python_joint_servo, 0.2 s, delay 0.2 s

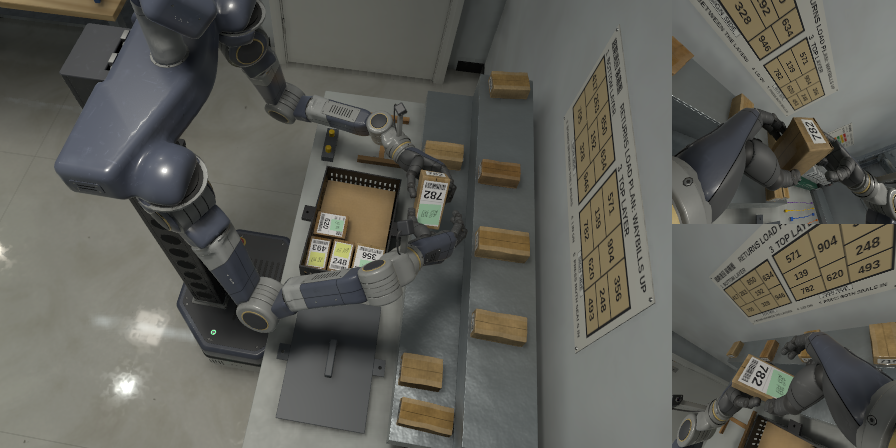R joints 29 39 -25 90 69 -77 36, 559 -85 357, -10 90 -41, 99 8 -9, 76, tips 15 1 124, 23 92 126, 6 93 126, -10 41 66, -22 39 59. L joints 40 21 -57 90 94 -29 26, 551 -10 317, 9 -99 13, -99 -8 9, 54, tips 14 -10 124, 23 -79 125, 6 -79 125, -10 -43 56, -22 -42 51. Torso joints 653. Base. Camera 448 -649 1312, -8 47 -88, 98 18 0
right.servo_j([0.503, 0.689, -0.435, 1.577, 1.207, -1.345, 0.633])
right.gripper.move(0.076)
right.move_thumb(0.015, 0.001, 0.124)
right.move_index(0.023, 0.092, 0.126)
right.move_middle(0.006, 0.093, 0.126)
right.move_ring(-0.010, 0.041, 0.066)
right.move_little(-0.022, 0.039, 0.059)
left.servo_j([0.692, 0.360, -0.996, 1.574, 1.644, -0.514, 0.445])
left.gripper.move(0.054)
left.move_thumb(0.014, -0.010, 0.124)
left.move_index(0.023, -0.079, 0.125)
left.move_middle(0.006, -0.079, 0.125)
left.move_ring(-0.010, -0.043, 0.056)
left.move_little(-0.022, -0.042, 0.051)
torso.move(0.653)
base.move(0.000, 0.000, 0.000)

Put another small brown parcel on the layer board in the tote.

right.servo_j([0.446, 0.605, -0.453, 1.600, 1.175, -1.253, 0.635])
right.move_index(0.023, 0.091, 0.126)
right.move_little(-0.021, 0.039, 0.059)
left.servo_j([0.692, 0.360, -0.996, 1.574, 1.643, -0.513, 0.447])
left.gripper.move(0.040)
left.move_thumb(0.016, -0.023, 0.123)
left.move_index(0.023, -0.073, 0.124)
left.move_middle(0.006, -0.073, 0.124)
left.move_ring(-0.011, -0.043, 0.055)
left.move_little(-0.021, -0.042, 0.051)
